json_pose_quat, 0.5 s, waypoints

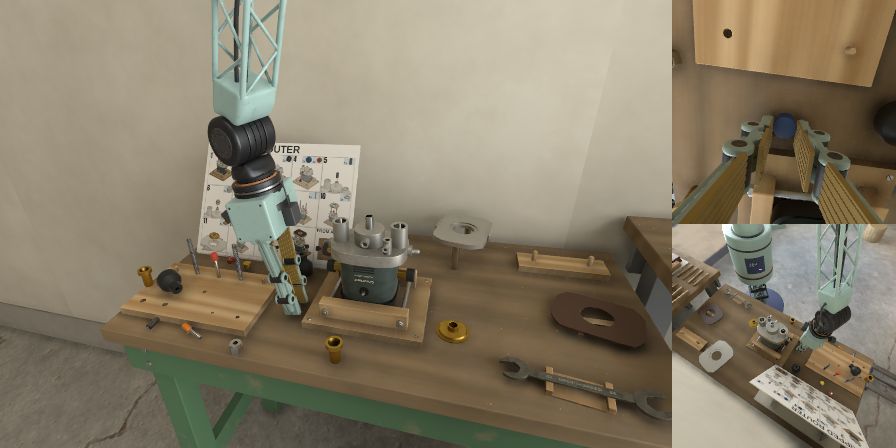R 746 119 789, -13 -12 -98, 67 -74 0, 27. Base. Camera 140 341 1276, 78 -43 -45, -50 -86 -6
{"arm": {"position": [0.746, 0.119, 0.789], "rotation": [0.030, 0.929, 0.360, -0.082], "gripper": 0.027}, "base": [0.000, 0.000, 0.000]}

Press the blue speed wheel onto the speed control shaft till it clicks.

{"arm": {"position": [0.746, 0.119, 0.802], "rotation": [0.031, 0.929, 0.360, -0.082], "gripper": 0.017}}
